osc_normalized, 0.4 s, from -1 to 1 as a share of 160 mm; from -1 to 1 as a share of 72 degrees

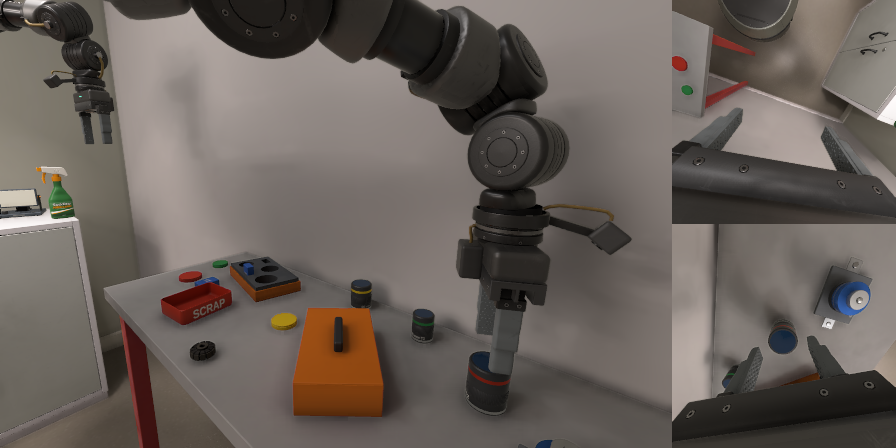R 476 -722 82, 0 0 -100, -93 -37 0, 63. L 478 290 316, 0 0 -100, 0 100 0, 110. Base. Camera 107 -760 289, 80 55 -22, 57 -82 1

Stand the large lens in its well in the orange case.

[0.011, 0.001, -0.132, 0.000, 0.000, 0.000, -0.15, 0.000, 0.000, 0.000, 0.000, 0.000, 0.000, -1.00, 0.000, 0.000, 0.000]
